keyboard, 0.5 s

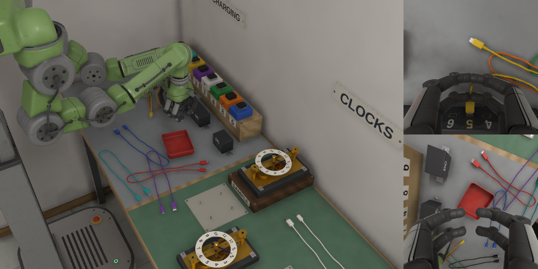R -78 1016 1206, 0 100 0, -65 0 -76, 16, tips 18 -16 131, 18 16 131, -18 16 130, -18 -16 131. L -143 1146 1412, -14 99 -7, -50 0 87, 0, tips 18 4 131, 18 -5 131, -18 -7 129, -18 7 129. Base. Camera 1966, 0 68 74, 100 1 0

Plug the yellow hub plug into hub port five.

L> d9 r4 w5
